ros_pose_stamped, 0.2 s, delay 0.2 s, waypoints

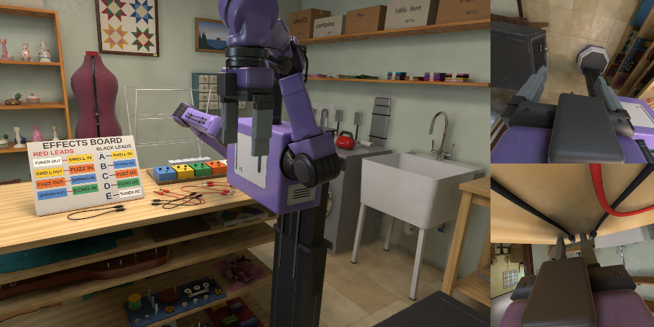R -235 -430 878, -66 34 -67, -46 -89 0, 30. L 384 395 1303, 0 0 -100, 0 -100 0, 94. Base. Camera 659 867 1413, -49 -83 -26, -86 50 3
right_pose: {position: {x: -0.2353, y: -0.4296, z: 0.8784}, orientation: {x: -0.888, y: 0.217, z: 0.395, w: 0.097}}
right_gripper: {position: 0.0301}
left_pose: {position: {x: 0.3836, y: 0.3946, z: 1.3031}, orientation: {x: 1.000, y: 0.000, z: 0.000, w: 0.000}}
left_gripper: {position: 0.0940}
base: {forward: 0.0000, left: 0.0000, turn_left: 0.000}

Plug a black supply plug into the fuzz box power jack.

right_pose: {position: {x: -0.2357, y: -0.4298, z: 0.8771}, orientation: {x: -0.887, y: 0.217, z: 0.395, w: 0.097}}
right_gripper: {position: 0.0001}
left_pose: {position: {x: 0.3840, y: 0.3939, z: 1.3035}, orientation: {x: 1.000, y: 0.000, z: 0.000, w: 0.000}}
base: {forward: 0.0001, left: 0.0000, turn_left: 0.000}
